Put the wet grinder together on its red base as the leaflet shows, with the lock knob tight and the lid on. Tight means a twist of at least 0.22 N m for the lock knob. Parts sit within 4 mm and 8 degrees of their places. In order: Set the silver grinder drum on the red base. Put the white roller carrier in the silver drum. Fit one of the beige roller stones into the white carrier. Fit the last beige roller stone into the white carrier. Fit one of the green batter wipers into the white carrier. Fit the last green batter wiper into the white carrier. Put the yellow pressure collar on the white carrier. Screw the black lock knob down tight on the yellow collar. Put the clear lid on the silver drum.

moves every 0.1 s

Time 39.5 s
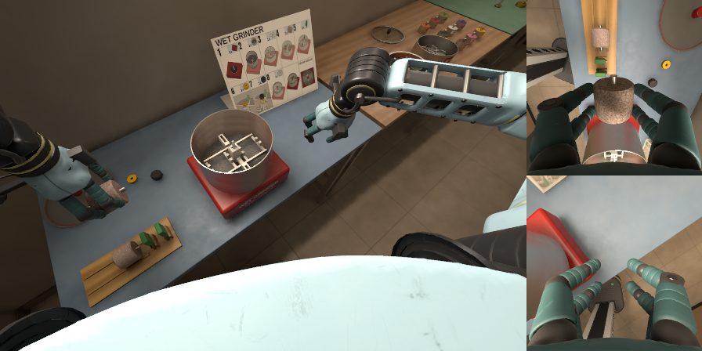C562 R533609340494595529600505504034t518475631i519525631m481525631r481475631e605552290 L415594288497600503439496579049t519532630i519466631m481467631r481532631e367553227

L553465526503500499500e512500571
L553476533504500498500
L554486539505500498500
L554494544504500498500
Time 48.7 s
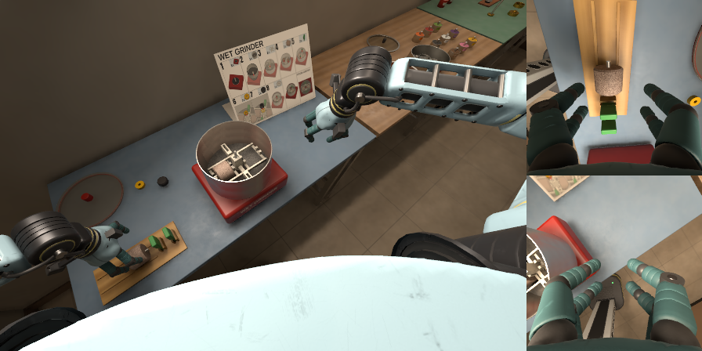C562 R533609340494595529600505504034t518475631i519525631m481525631r481475631e605552290 L400646268496600507440492580078t519547631i519453631m481453631r481547631e369552209

L497510487
L499507494
L500505497
L500504499
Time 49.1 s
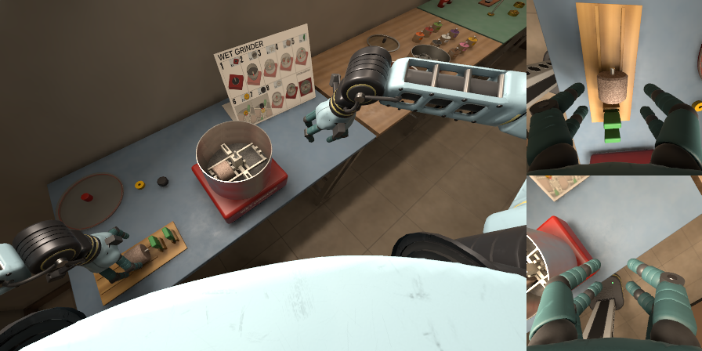C562 R533609340494595529600505504034t518475631i519525631m481525631r481475631e605552290 L399649265496600506440492580078t519547631i519453631m481453631r481547631e369551207

hold
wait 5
L501500499
L502500500
hold
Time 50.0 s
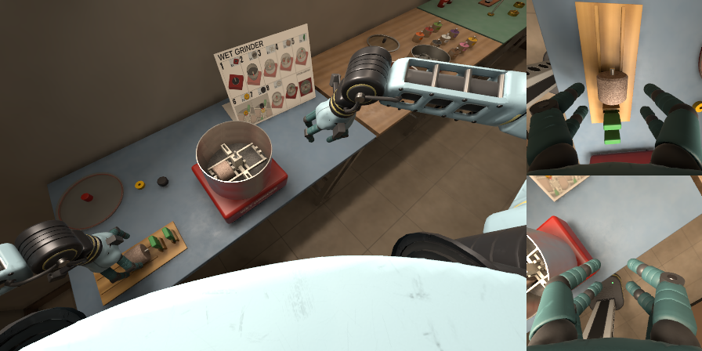C562 R533609340494595529600505504034t518475631i519525631m481525631r481475631e605552290 L399649266496600506440492580078t519547631i519453631m481453631r481547631e369552208

hold
hold
hold
L500506499t500494501i500505500m500505500r500495500
L500513499499499500500
